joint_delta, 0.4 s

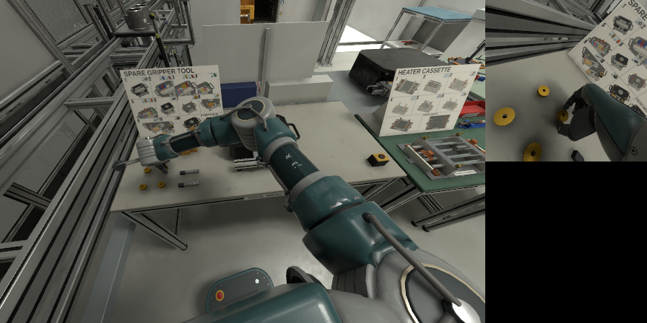R joints 86 -1 -111 73 52 -57 83, 604 178 868, 1 1 -100, 98 18 1, 17, tips 15 25 124, 15 70 126, 6 43 74, -10 40 66, -21 39 60. Torso joints 709. Base. Head -17 52. Camera 127 -22 1423, 59 -18 -79, -29 -96 0

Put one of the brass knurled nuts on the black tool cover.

R498500499499497501502483t500504499i500493499m500500501r500500500l501500500 T499 B500500500
